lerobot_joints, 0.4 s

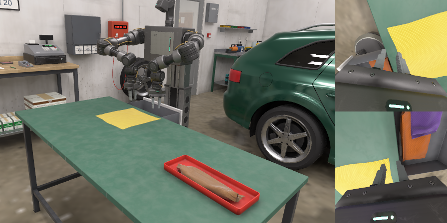R joints 80 9 -108 111 -71 -16 107, 381 -52 873, -3 7 -100, -99 11 3, 29. L joints 84 29 -114 115 -66 -16 46, 417 196 874, 0 -3 -100, 79 -62 1, 29. Torso joints 813. Base. Camera 1719 1245 1389, -77 -56 -31, -60 80 5
{"right_j1.pos": 79.8, "right_j2.pos": 8.8, "right_j3.pos": -108.3, "right_j4.pos": 110.9, "right_j5.pos": -70.6, "right_j6.pos": -15.7, "right_j7.pos": 106.9, "right_grip.pos": 27, "left_j1.pos": 84.0, "left_j2.pos": 29.0, "left_j3.pos": -113.8, "left_j4.pos": 115.4, "left_j5.pos": -66.1, "left_j6.pos": -15.5, "left_j7.pos": 45.9, "left_grip.pos": 26, "t1.pos": 812.9, "forward.pos": 0.0, "left.pos": 0.0, "turn_left.pos": 0.0}

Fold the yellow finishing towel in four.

{"right_j1.pos": 80.1, "right_j2.pos": 6.0, "right_j3.pos": -109.3, "right_j4.pos": 104.7, "right_j5.pos": -69.4, "right_j6.pos": -14.9, "right_j7.pos": 105.6, "right_grip.pos": 27, "left_j1.pos": 82.7, "left_j2.pos": 32.7, "left_j3.pos": -112.2, "left_j4.pos": 110.0, "left_j5.pos": -64.8, "left_j6.pos": -13.2, "left_j7.pos": 55.3, "left_grip.pos": 26, "t1.pos": 813.9, "forward.pos": 0.0, "left.pos": 0.0, "turn_left.pos": 0.0}
